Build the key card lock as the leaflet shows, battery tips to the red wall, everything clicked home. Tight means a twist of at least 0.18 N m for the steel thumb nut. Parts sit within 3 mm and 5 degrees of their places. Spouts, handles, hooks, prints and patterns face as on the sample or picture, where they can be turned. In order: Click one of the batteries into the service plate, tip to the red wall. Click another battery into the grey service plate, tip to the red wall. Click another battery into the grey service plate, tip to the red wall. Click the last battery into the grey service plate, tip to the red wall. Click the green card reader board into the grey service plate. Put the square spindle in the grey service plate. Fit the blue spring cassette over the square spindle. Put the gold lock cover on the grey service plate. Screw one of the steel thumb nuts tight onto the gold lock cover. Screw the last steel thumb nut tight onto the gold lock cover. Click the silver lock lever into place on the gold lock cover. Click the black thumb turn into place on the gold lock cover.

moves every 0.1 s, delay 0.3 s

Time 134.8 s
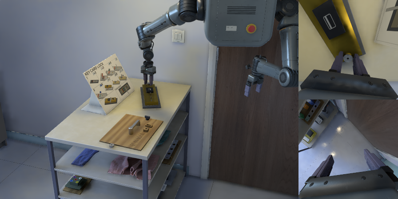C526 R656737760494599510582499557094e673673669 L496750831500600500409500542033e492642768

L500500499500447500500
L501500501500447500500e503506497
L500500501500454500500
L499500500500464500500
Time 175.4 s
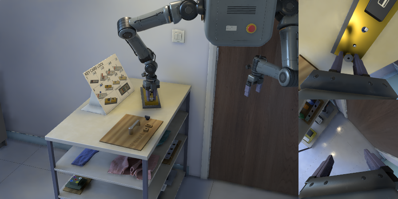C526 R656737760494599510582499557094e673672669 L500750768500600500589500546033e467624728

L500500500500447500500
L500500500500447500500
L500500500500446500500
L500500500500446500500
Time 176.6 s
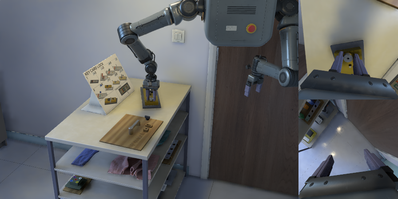C526 R656737760494599510582499557094e673673669 L500750768500600500402500519033e468630720

L500500500500447500500
L501500499500448500500
L501500500500454500500
L500501500500464500500
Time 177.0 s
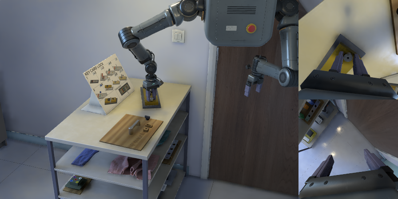C526 R656737760494599510582499557094e673673669 L500750768500600500420500440033e470635715

L499500501500480500500
L500500500500493500500
hold
L500500500500501500490
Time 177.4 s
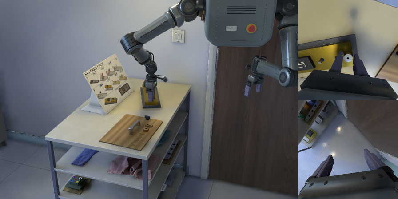C526 R656737760494599510582499557094e673673669 L500750768500600500480500402033e474641709

hold
L500500500500500500500
hold
L500500500500502500500
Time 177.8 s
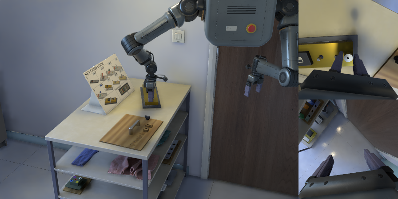C526 R656737760494599510582499557094e673673669 L500750768500600500482500402033e474641709

L500500500500515500500
L500500500500530500500
L500500500500542500500
L500500499500550500500
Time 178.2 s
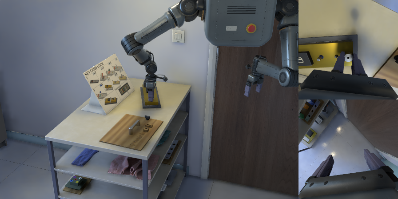C526 R656737760494599510582499557094e673673669 L500750768500600500481500402025e474641709

L500500499500553500500
L500500499500554500500
L500500499500554500500
L500500499500554500500
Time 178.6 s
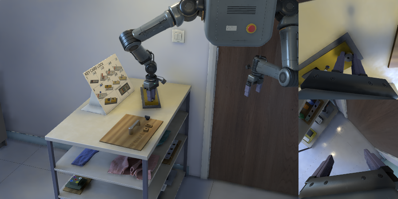C526 R656737760494599510582499557094e673673669 L500750768500600500429500430025e471636714

L500500499500554500500
L499500499500554501500
L499500499500554501500
L499500499500554500500
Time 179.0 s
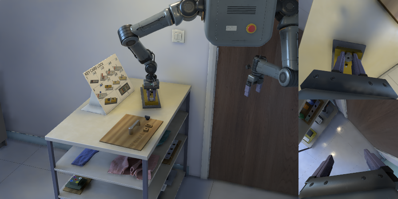C526 R656737761494599510582499557094e673673669 L500750768501600500401500515025e468630720

L499500499499554500500
L499500499500554501500
L499500499500554501500
L499500500500554501500
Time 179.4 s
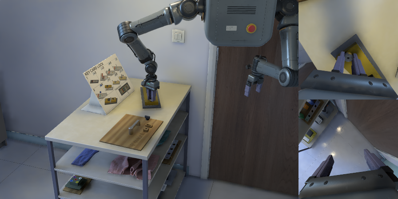C526 R656737761494599510582499557094e673673669 L500750768500600500436500577025e468628723

L499500500500554500500
L499500500500554500500
L499500500500554500500
L499500500500554500500
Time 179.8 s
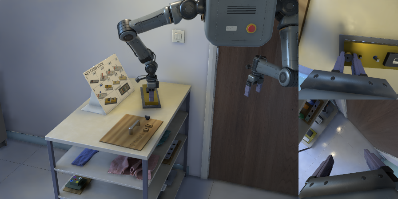C526 R656737760494599510582499557094e673673669 L500750768500600500523500597025e467626726

L499500500500554501500
L499500500500554500500
L499500500500553500500
L499500500500554500500
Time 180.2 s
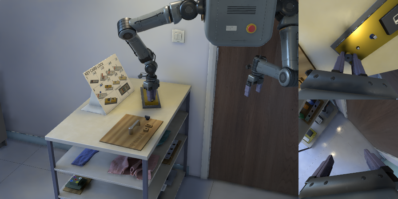C526 R656737760494599510582499557094e673673669 L500750767500600500582500558025e467625728

L499500500500554500500
L499500500500552500500
L500500500500546500500
L500500500500537500508
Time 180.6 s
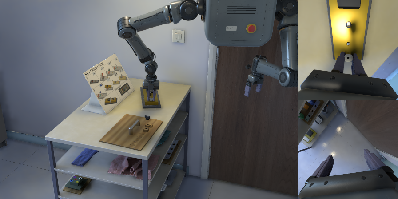C526 R656737760494599510582499557094e673673669 L500750767500600500598500479025e467624729

L500500500500521500500
hold
hold
hold
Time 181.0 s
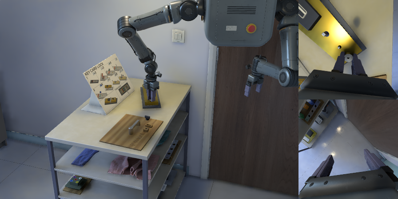C526 R656737760494599510582499557094e673673669 L500750768500600500562500421025e466623730

hold
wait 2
L500500500500485500500
L500500500500469500500
L500500500500458500500
